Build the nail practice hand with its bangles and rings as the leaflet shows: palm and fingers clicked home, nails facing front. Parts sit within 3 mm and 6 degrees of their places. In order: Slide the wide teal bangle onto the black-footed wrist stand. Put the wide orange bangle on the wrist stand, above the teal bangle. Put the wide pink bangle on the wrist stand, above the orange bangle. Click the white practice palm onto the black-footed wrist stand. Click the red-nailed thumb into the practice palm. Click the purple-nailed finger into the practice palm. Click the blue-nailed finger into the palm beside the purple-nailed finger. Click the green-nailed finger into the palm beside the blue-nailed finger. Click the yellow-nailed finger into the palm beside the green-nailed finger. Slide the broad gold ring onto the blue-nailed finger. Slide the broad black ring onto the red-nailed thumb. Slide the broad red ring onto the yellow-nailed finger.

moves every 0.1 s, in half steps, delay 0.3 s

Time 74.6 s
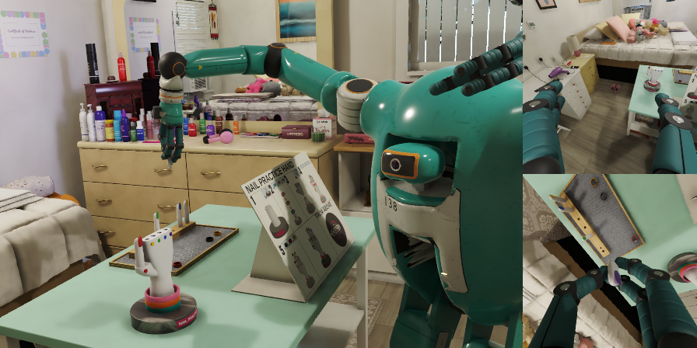C513 R433567590485598513554519418000t500493644i512515648m488500643e506510622 L559515420407537503509514599126t500575645i512426647m488426647e662544395

R506524394498506493500e447512444
R507534397496506492500e448514440
R505530399495504493500t500515493
R505530399497504495500
R507532400497506495500
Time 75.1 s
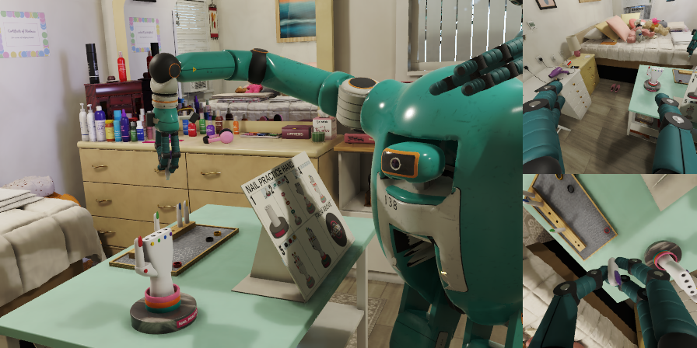C513 R436570562491599512550515415000t500493644i512515648m488500643e493513611 L559515420407537503509514599126t500575645i512426647m488426647e662544395

R505532399497506495500
R505530406497504495500
R505528411497504495500
R503520433
R503514456497502497500
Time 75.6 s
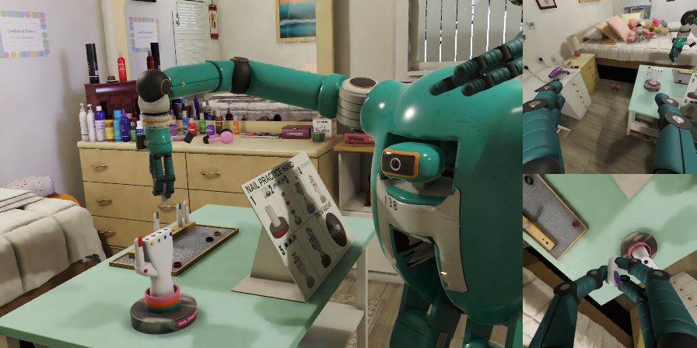C513 R438579535497600509546509412000t500493644i512515648m488500643e481518593 L559515420407537503509514599126t500575645i512426647m488426647e662544395

R501506480
Ri500475488
R500500500
hold
hold
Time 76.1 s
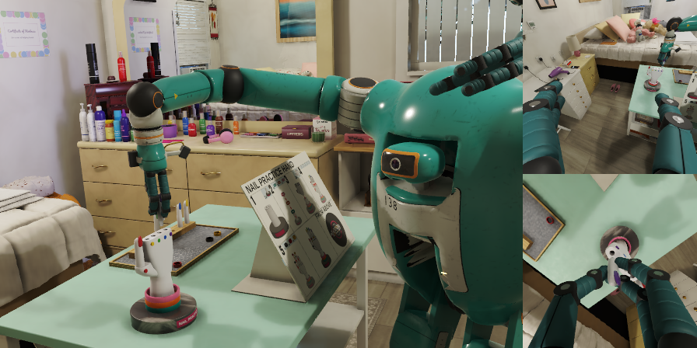C513 R439584519501600507544506411000t500493644i512515648m488500643e476521580 L559515420407537503509514599126t500575645i512426647m488426647e662544395

R503500503498498499500
R508502506494496498500
R508508509493494496500
R506512508494494498500
R502512504
R500510500
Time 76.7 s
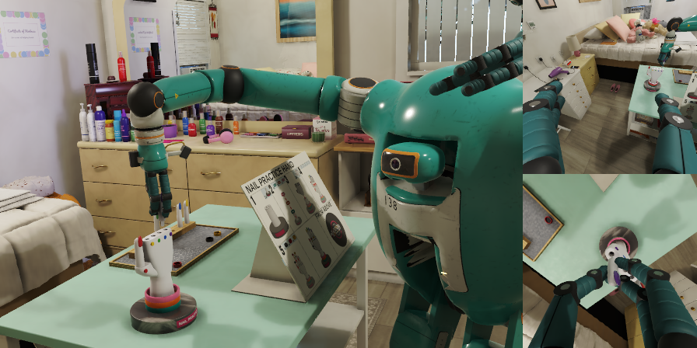C513 R440584520502600505546504411000t500493644i512515648m488499643e477521582 L559515420407537503509514599126t500575645i512426647m488426647e662544395

R500510500
R500510500
R500506500
hold
hold
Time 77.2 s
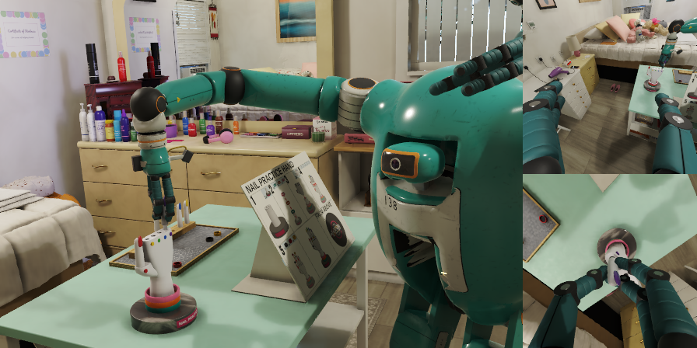C513 R441587521503600502548501412000t500493644i512515648m488499643e477522584 L559515420407537503509514599126t500575645i512426647m488426647e662544395

R500508500
R500514500
R500518500
R500516500
R500518500t500514493i500475487
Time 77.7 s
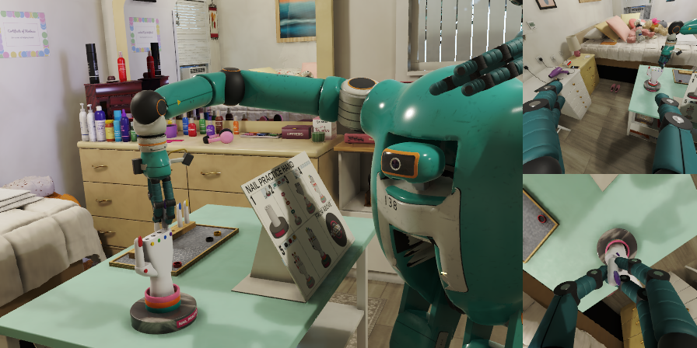C513 R441589521503600502548501412000t500493644i512515648m488499643e477523584 L559515420407537503509514599126t500575645i512426647m488426647e662544395

R499520502
R499520502
hold
R499510502t500514494i500476490
R499502502t500518491i500480493
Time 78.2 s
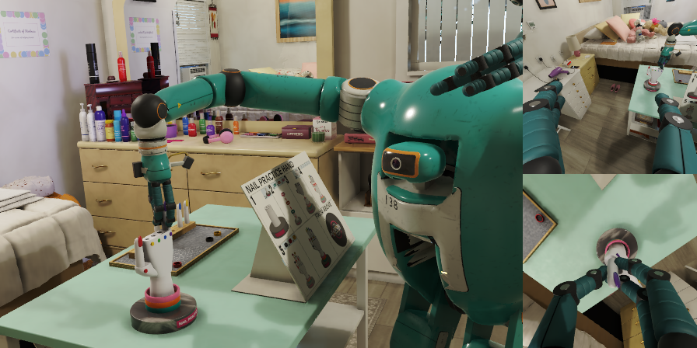C513 R440590521502600502548500412000t500493644i512514647m488499643e477524584 L560515420407537503509514599126t500575645i512426647m488426647e662544395

R499498502
R500496500
R500496500i500478491
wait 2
Rt500509496i500488496m500497498
R500500500t500500499i500499500m500499500
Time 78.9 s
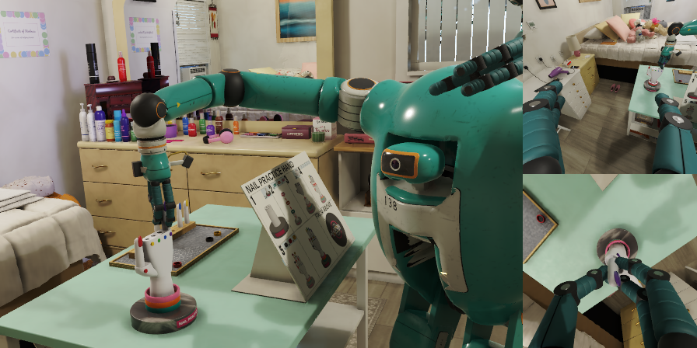C513 R440590521503600502548501412000t500493644i512515648m488499643e477524584 L559515420407537503509514599126t500575645i512426647m488426647e662544395

Rt500499500i500501500m500501500
R500496500t500498500i500503500m500503500
R500482500t500497500i500504500m500504500
R500462500t500492500i500507499m500512501
R502438504t500491500i500504498m500514502
R502420510t500492501i500500499m500513503
R499424536502500504500i500497499m500509502e515464525
R494444565504498508500e523468547
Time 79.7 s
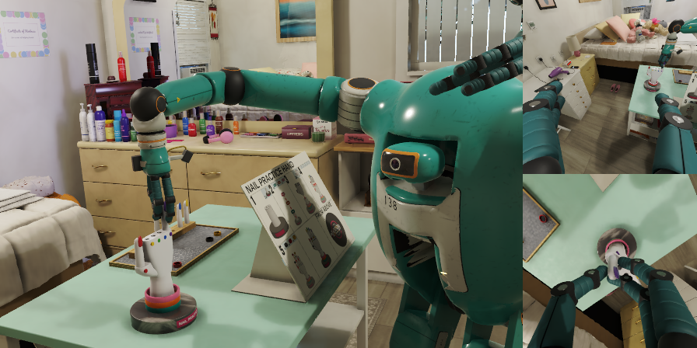C513 R440585521502600502548501412007t500488645i512520648m488504643e477522584 L559515420407537503509514599126t500575645i512426647m488426647e662544395

R490482588504498511500m500503501
R490516598504498514500
R490534600506498515500
R489536599506498515500
R490536598506498512500
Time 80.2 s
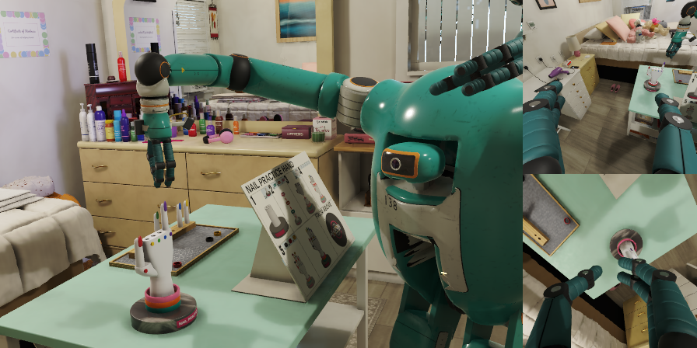C513 R439570533497600504549505413021t500481646i512520647m488518646e482515594 L559515420407537503509514599126t500575645i512426647m488426647e662544395

R492536599506498512500
R490536598504498511500
R489534599504498508500
R489536599505498507500
R487536598
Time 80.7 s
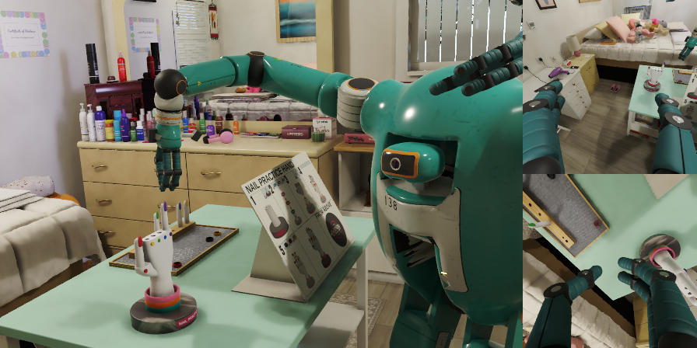C513 R436579560484598508549515414022t500480646i512519647m488519647e494514612 L559515420407537503509514599126t500575645i512426647m488426647e662544395

R489536596503498503500
R489536599503498503500
R489536599
R487536598503498500500
R487536598503498497500
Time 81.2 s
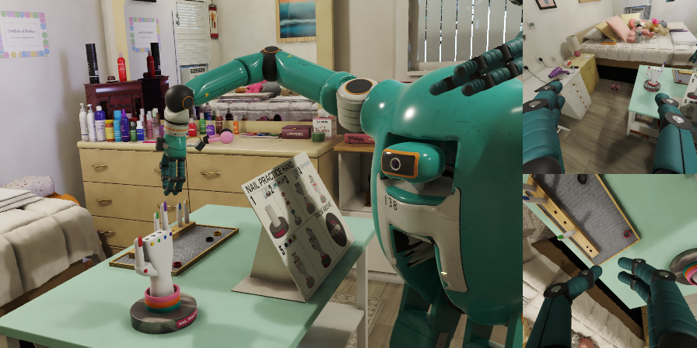C513 R433588586479597511550521416022t500480646i512519647m488519647e505511622 L559515420407537503509514599126t500575645i512426647m488426647e662544395

R487538598502498494500
R489536596502498494500
R489538596502498494500
R487538595501498493500
R486536597502498491500
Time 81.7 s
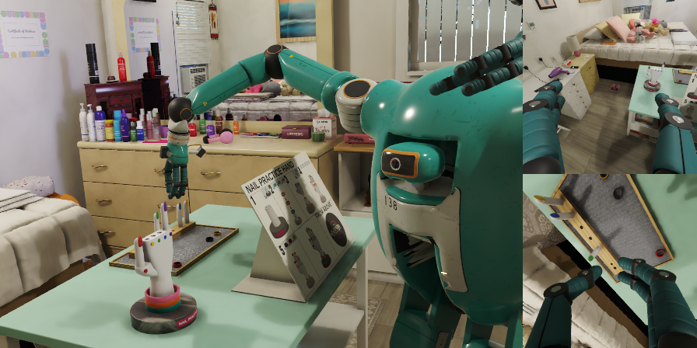C513 R430598613480597513552521417022t500480646i512519647m488519647e508511624 L559515420407537503509514599126t500575645i512426647m488426647e662544395

R487534592502498491500
R489532584502498494500
R492524563501498496500
R493514541501498498500
R496506520
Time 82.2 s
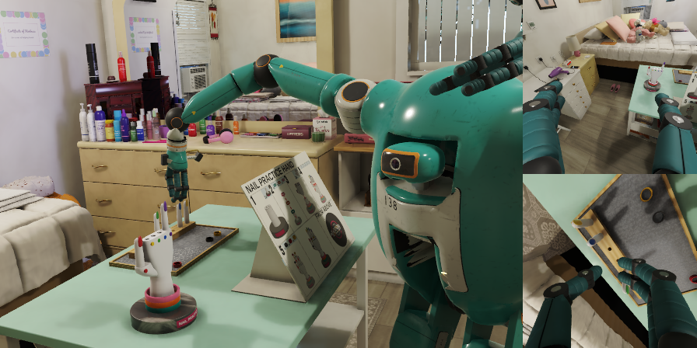C513 R427608639488598513555518418022t500480646i512519647m488519647e502517621 L559515420407537503509514599126t500575645i512426647m488426647e662544395

R499502507
hold
hold
R500520500
R502542501
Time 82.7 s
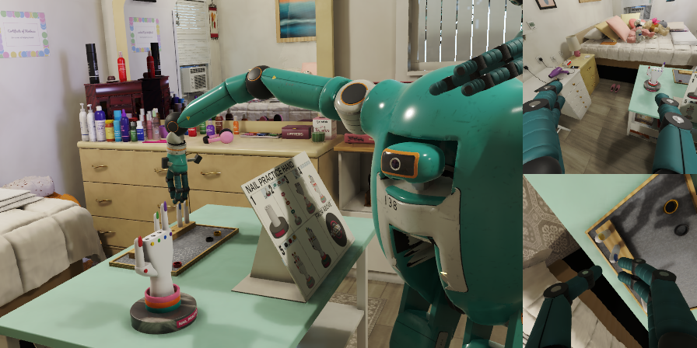C513 R426612649490599514556517419022t500480646i512519647m488519647e497524619 L559515420407537503509514599126t500575645i512426647m488426647e662544395

R500566500
R497576500
R498568499
R499546502
R498524499
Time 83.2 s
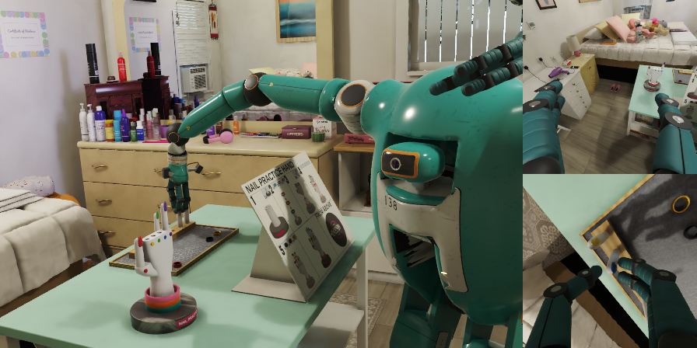C513 R427622650490599514556517419022t500480646i512519647m488519647e495528618 L559515420407537503509514599126t500575645i512426647m488426647e662544395

hold
R500500500
hold
Rt500504500i500496500m500496500
Rt500505500i500495500m500495500
Rt500505500i500495500m500495500
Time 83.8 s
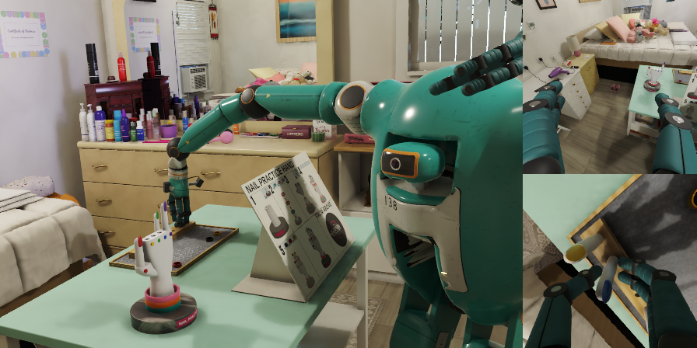C513 R427631650490598514556517419022t500480646i512519647m488519647e493536616 L559515420407537503509514599126t500575645i512426647m488426647e662544395

Rt500505500i500495500m500495500
Rt500505500i500499500m500495500
Rt500501500m500495500
Rm500495500
Rm500495500
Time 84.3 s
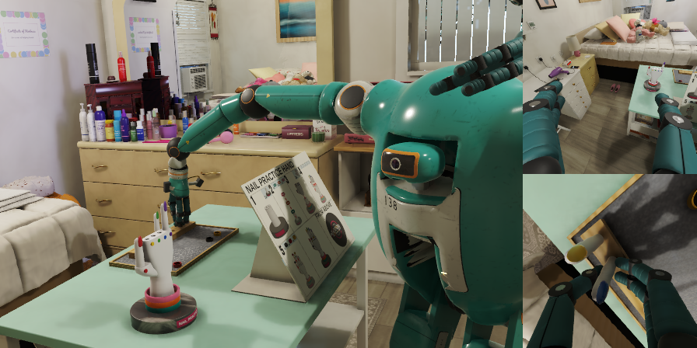C513 R427631650490598514556517419011t500486646i512515647m488513647e493536616 L559515420407537503509514599126t500575645i512426647m488426647e662544395

Rm500495500
Rt500509497i500493498m500495498
Rt500515493i500488495m500492495
Rt500513494i500489496m500494496
R500498500t500511496i500487496
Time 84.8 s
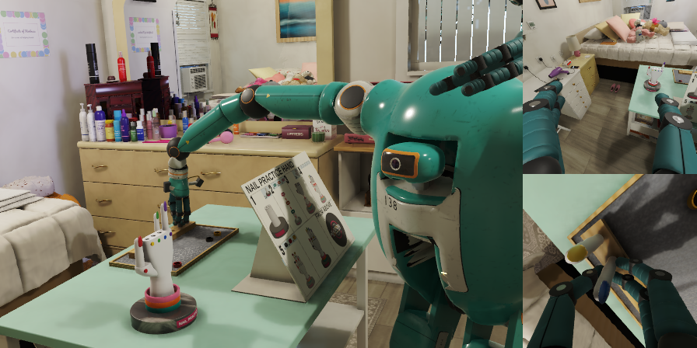C513 R427631650490598514556517419008t500486646i512516647m488506647e493536616 L559515420407537503509514599126t500575645i512426647m488426647e662544395

R500482500t500509496i500486495m500497499
R500460497i500485494
R497434485t500509496i500484494
R495418468498502499500m500497499
R492416447t500510496i500483494
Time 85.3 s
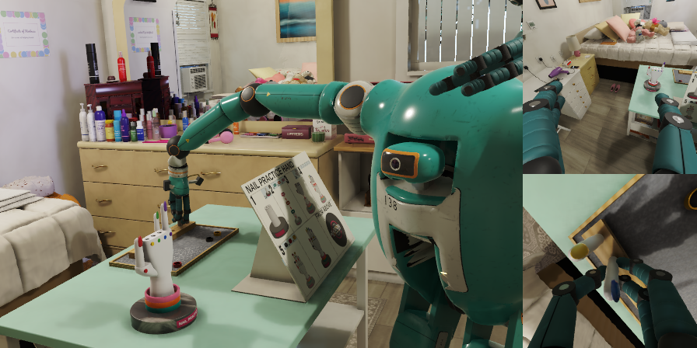C513 R427629650490599514556517419001t500491644i512517647m488501643e493535616 L559515420407537503509514599126t500575645i512426647m488426647e662544395

R490424430498504499500t500511495i500482493m500496498
R488428420497504497500
R484428418497504497500t500513494i500481492m500495497
R484430418497504497500t500515493i500480492m500494497
R484430418498506499500i500479491
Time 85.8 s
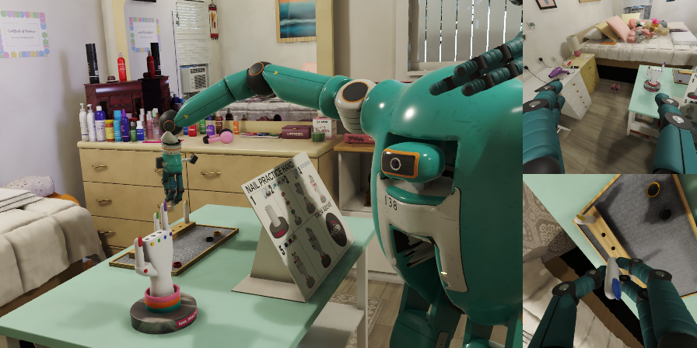C513 R424608636490599513554517418000t500491644i512516647m488500643e498521619 L559515420407537503509514599126t500575645i512426647m488426647e662544395

R484430418498506499500m500493497
R484432415497504497500t500516492i500477490m500493496
R484432415497504497500m500493496
R484430418
R484430418498504499500
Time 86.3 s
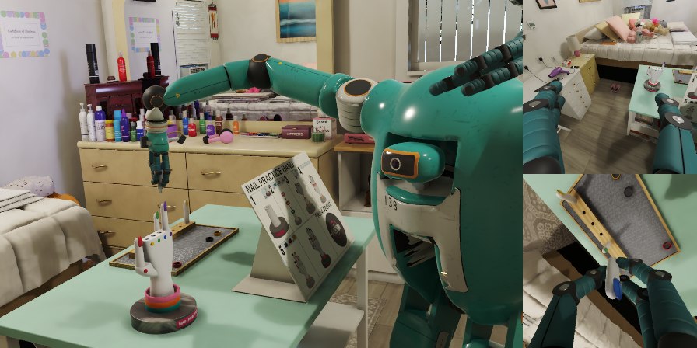C513 R419589614492599512551515415000t500492644i512516647m488499643e498516618 L559515420407537503509514599126t500575645i512426647m488426647e662544395

R484430418497504497500e472488459
R486434416497504497500
R488434410498504499500
R493444407498504499500
R497450402497504497500
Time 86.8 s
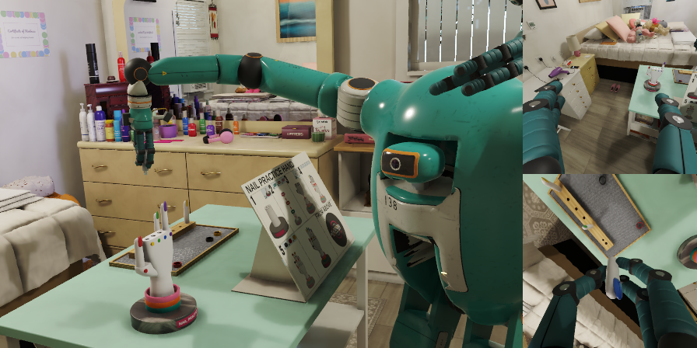C513 R415570591493599510548512413000t500492644i512516647m488499643e491515609 L559515420407537503509514599126t500575645i512426647m488426647e662544395

R504462400497506497500
R511474395497506497500
R521490396497506497500
R528504396498504496500
R535522400498504496500
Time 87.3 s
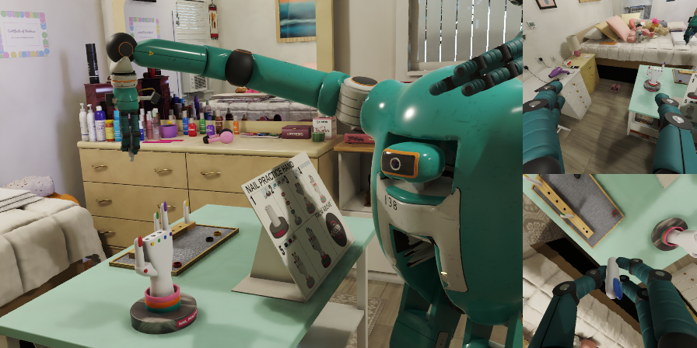C513 R414556565495600508544510410000t500492644i512516647m488499643e484512595 L559515420407537503509514599126t500575645i512426647m488426647e662544395

R541536405497504497500
R545546413497506497500
R545550416498504496500
R547552414497504495500e490512471
R547554417497504495500t500515493i500476489e490512468
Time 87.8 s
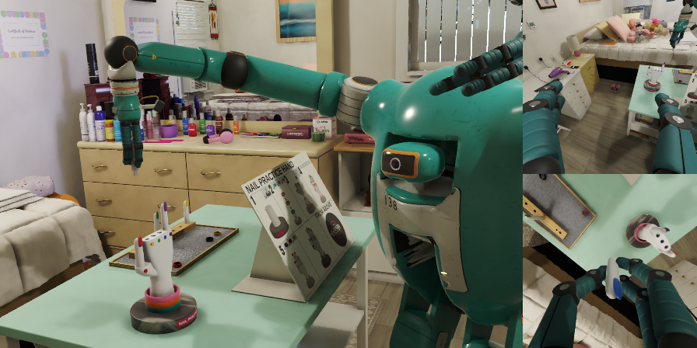C513 R423561538498600506540507409000t500492644i512516647m488499643e480513585 L559515420407537503509514599126t500575645i512426647m488426647e662544395

R541558428498504496500
R531562443
R517554467498502499500
R507542488
R503524500
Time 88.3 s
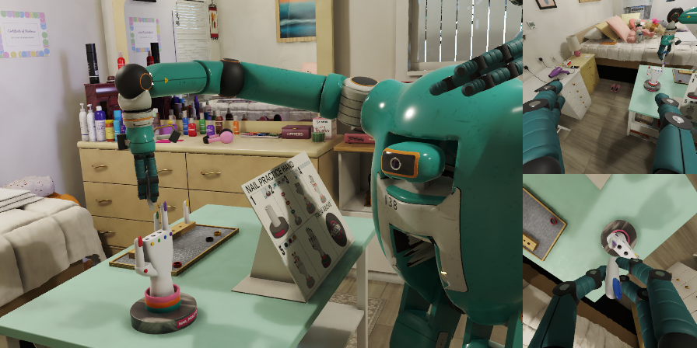C513 R435576517502600505536504407000t500492645i512516647m488498643e477517577 L559515420407537503509514599126t500575645i512426647m488426647e663544395

hold
hold
hold
R502502504500494500500
R505504507500488500500
R506508508500486500500
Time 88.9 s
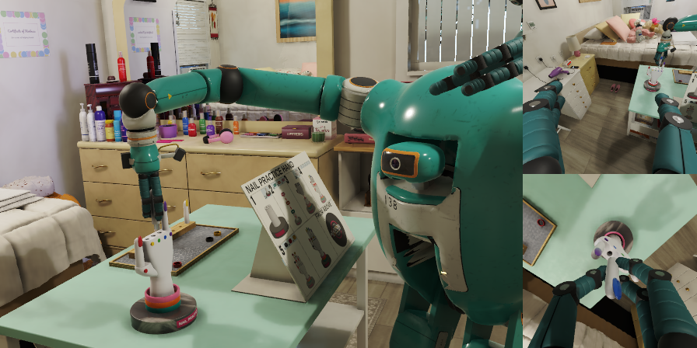C513 R437584514502600504536503407000t500492645i512516647m488498643e476521576 L559515420407537503509514599126t500575645i512426647m488426647e663544395

R505512507499488502500
R502512504
R500510503500498500500
R500510500
R500512500
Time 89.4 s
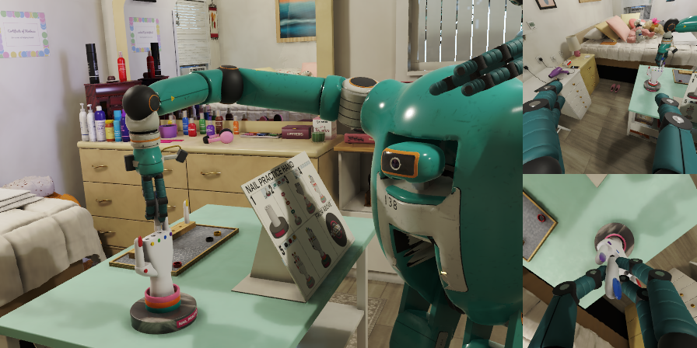C513 R438586516502600504544503410000t500492645i512516647m488498643e476521578 L559515420407537503509514599126t500575645i512426647m488426647e662544395

R500508500
hold
hold
R500506500
R500514500t500515493i500475488
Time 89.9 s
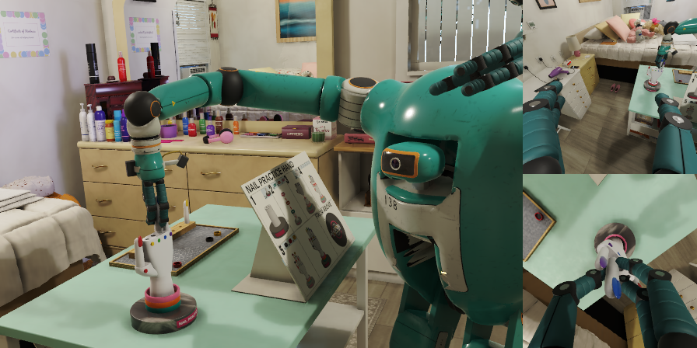C513 R438588516502600504545503411000t500492645i512516647m488498643e476522578 L559515420407537503509514599126t500575645i512426647m488426647e662544395

R500518500
R500516500
R500520500
R499522502
R499522502
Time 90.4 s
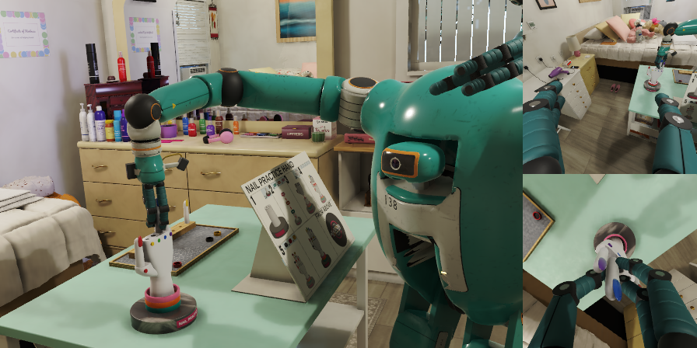C513 R438590516501600504545503411000t500492645i512516647m488498643e476523578 L559515420407537503509514599126t500575645i512426647m488426647e663544395

Rt500519490i500481493
R499512502
R500506503
R500500500
R500498500
R500498500
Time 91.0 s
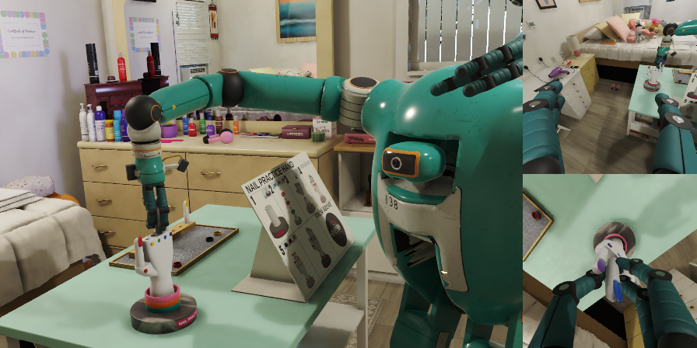C513 R438590516501600504545503411000t500492644i512516647m488498643e476523578 L559515420407537503509514599126t500575645i512426647m488426647e663544395

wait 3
R500500500t500509496i500489497m500497499
Rt500499500i500499500m500499500
Rt500499500i500501500m500501500
R500498500t500498500i500503500m500503500
R500482500t500497500i500504500m500504500
R502460501t500492500i500507499m500513501
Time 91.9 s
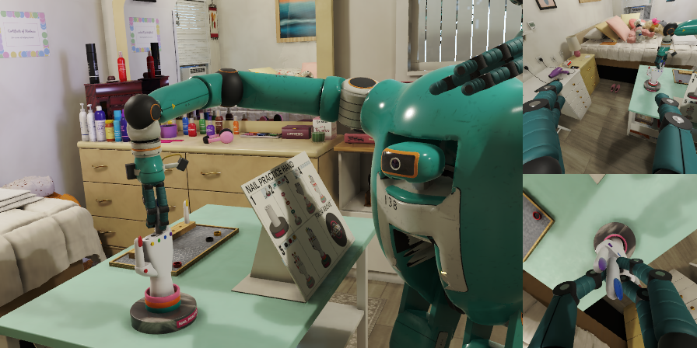C513 R438590516502600504545503411001t500491645i512517648m488499643e476523578 L559515420407537503509514599126t500575645i512426647m488426647e662544395

R502430501t500491500i500504499m500515502
R501412506i500500499m500514503
R496410530500498510500i500496499
R490426559499498520500m500505502
R485458585498498524500i500497500
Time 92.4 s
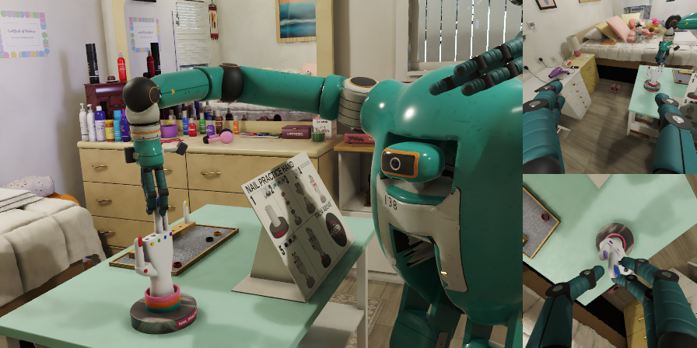C513 R438578516501600504545503411018t500482645i512524647m488512644e476520578 L559515420407537503509514599126t500575645i512426647m488426647e662544395

R480492600499498527500
R478516606499496523500m500501500
R478528606501496514500
R478538603504498508500
R478544600505498504500
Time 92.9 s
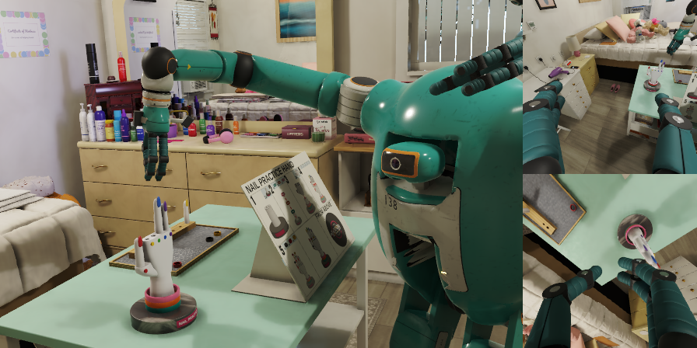C513 R434566536481598502545511412022t500480645i512520647m488518647e484513595 L559515420407537503509514599126t500575645i512426647m488426647e662544395

R476548599504496498500
R476550596504496495500
R477552595504496495500
R477554595507496495500
R477554595507498495500
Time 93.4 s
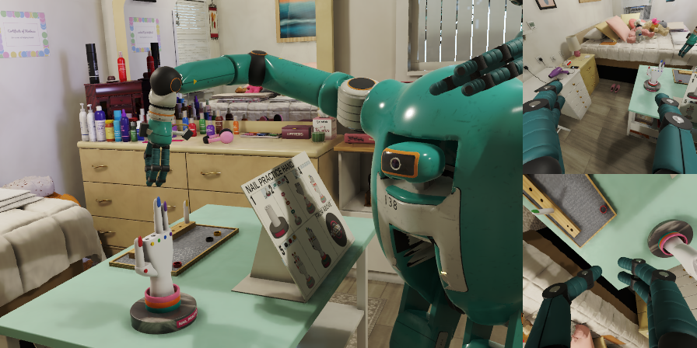C513 R428577563478597504548515414022t500480645i512519647m488519647e494514612 L559515420407537503509514599126t500575645i512426647m488426647e662544395

R477554592505498494500
R477552592505496494500
R478554593505496494500
R477554595505498494500
R477554592505498494500e484520487
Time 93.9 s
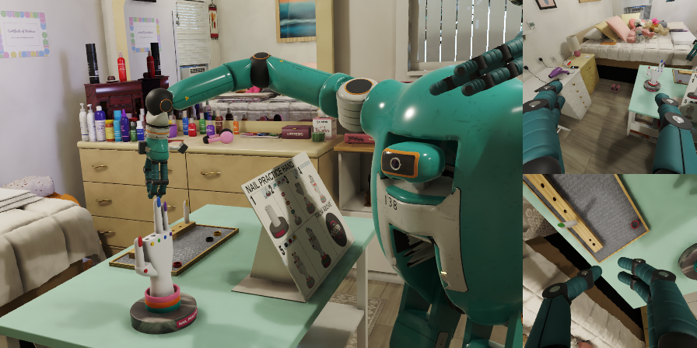C513 R421593591484598509552516416022t500480645i512519647m488519647e497516617 L559515420407537503509514599126t500575645i512426647m488426647e662544395

R478552588505496494500e478522482
R478546580505496497500
R484540564505498497500
R487520544
R496512520
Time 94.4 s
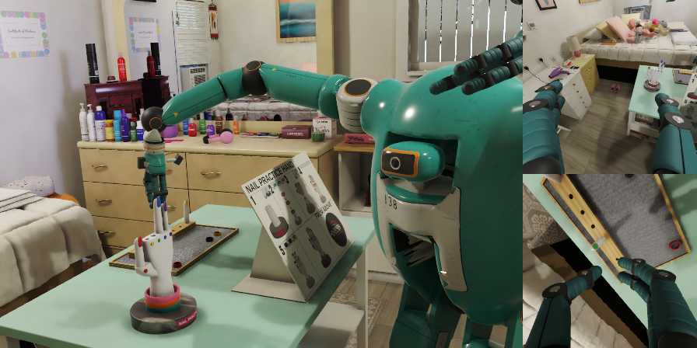C513 R416606614489599512555516418022t500480645i512519647m488519647e494520614 L559515420407537503509514599126t500575645i512426647m488426647e663544395

hold
R500500500
hold
R500502500
R499514502
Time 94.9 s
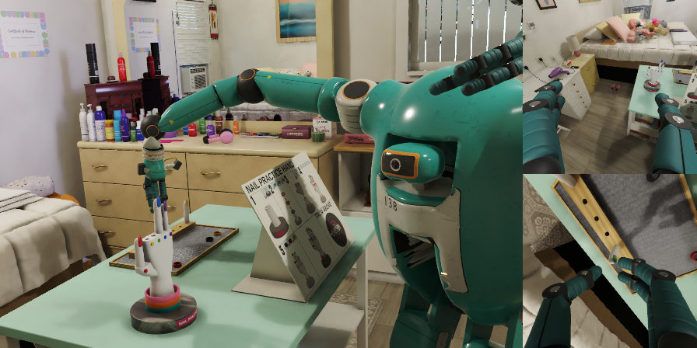C513 R414610622490598514556517419022t500480645i512519647m488519647e491525612 L559515420407537503509514599126t500575645i512426647m488426647e662544395

R496528502
R497546500
R497558500
R498566499
R498564499500498500500
R500550500
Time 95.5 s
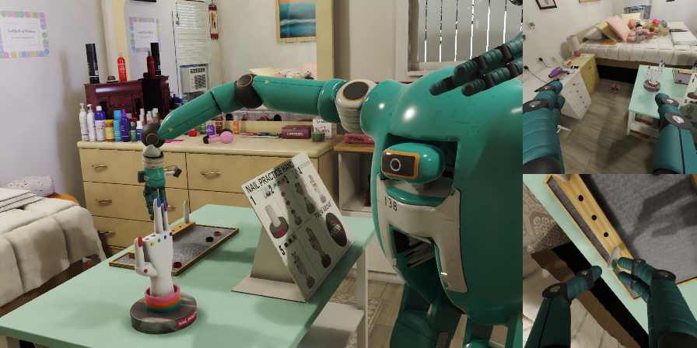C513 R414618622490599514556517419022t500480645i512519647m488519647e489529610 L559515420407537503509514599126t500575645i512426647m488426647e662544395

R500532500
R499514502
R500506500
hold
hold
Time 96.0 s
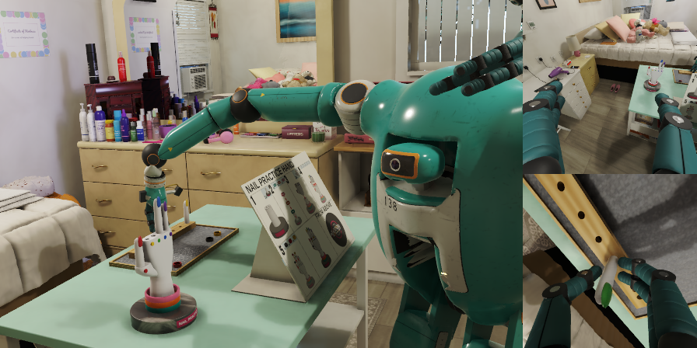C513 R414631622490599514556517419022t500480645i512519647m488519647e486538607 L559515420407537503509514599126t500575645i512426647m488426647e662544395

Rt500503501i500495500m500496500
Rt500504501m500495500
Ri500495500m500495500
Rt500505500i500494500m500495500
Rt500506500i500494500m500495500
Rt500504500i500500499m500495500
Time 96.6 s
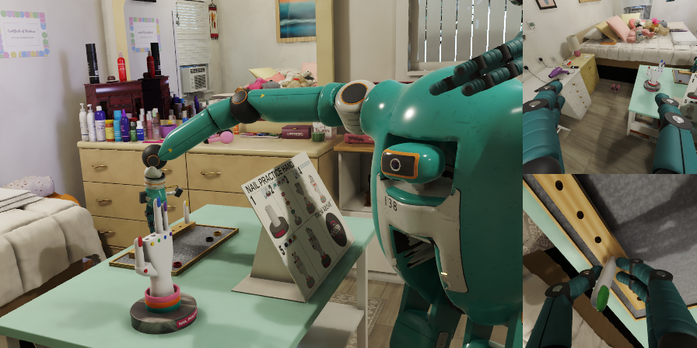C513 R414631622490599514556517419016t500483646i512516647m488515647e486538607 L559515420407537503509514599126t500575645i512426647m488426647e662544395

Rt500500499i500500499m500495500
Rm500495500
Rm500495500
Rt500510497i500493498m500496498
Rt500517493i500487495m500491495
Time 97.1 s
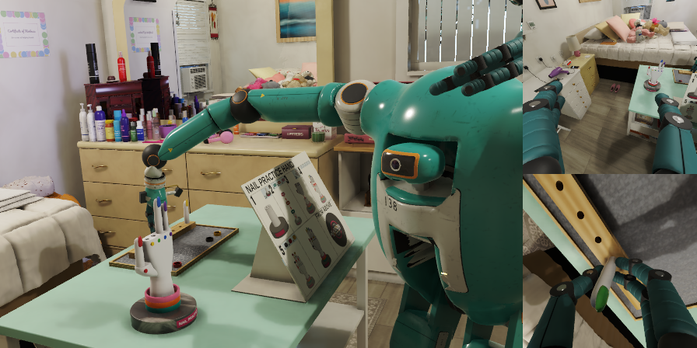C513 R414631622490599514556517419010t500486646i512516647m488509647e486538607 L559515420407537503509514599126t500575645i512426647m488426647e662544395

Rt500514495i500489496m500494496
R500496500t500510496i500487495
R500482500i500485494
R499462494
R502442476500502500500t500509496i500484494m500498499
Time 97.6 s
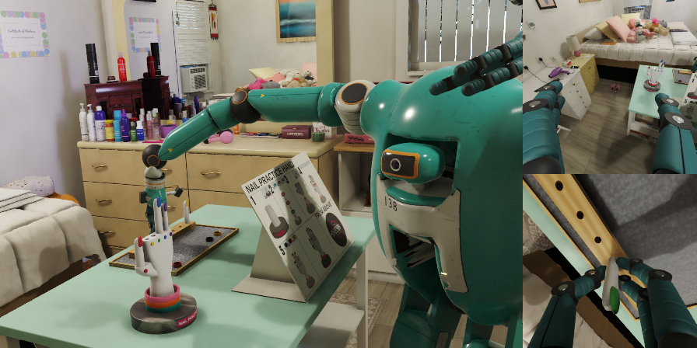C513 R414631622490599514556517419001t500491644i512516647m488501643e486538607 L559515420407537503509514599126t500575645i512426647m488426647e662544395

R504430454499504502500
R506426435497504503500t500510496m500497499
R505430424496504502500
R503430417496504502500t500511495i500483493
R503432417496504502500i500482493m500497498
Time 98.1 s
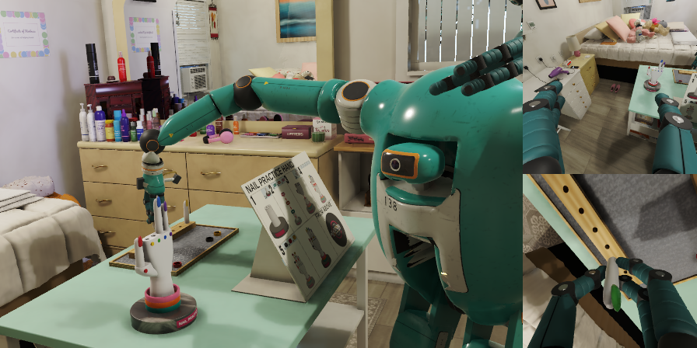C513 R414616613489598513554517418001t500491644i512516647m488501643e490527611 L559515420407537503509514599126t500575645i512426647m488426647e662544395

R504432419496504502500t500512495m500496498
R504430419496504502500
R504432419496504502500i500481492
R504432416496504502500t500513494m500496498
R504432416496504502500i500480492m500495498e488482477
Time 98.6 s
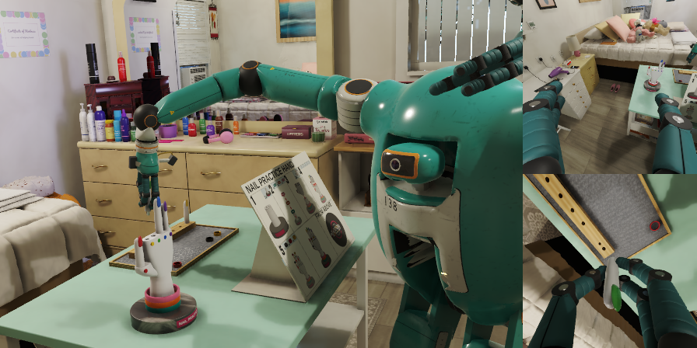C513 R415599593487599511551516416000t500491644i512516647m488500643e491520611 L559515420407537503509514599126t500575645i512426647m488426647e662544395

R503432417496504502500e487478471
R504432416496504502500t500514493i500479491m500495497e484484469
R508436414497504500500m500495497
R511444411497504500500i500478491m500494497
R513444408496504499500t500515493
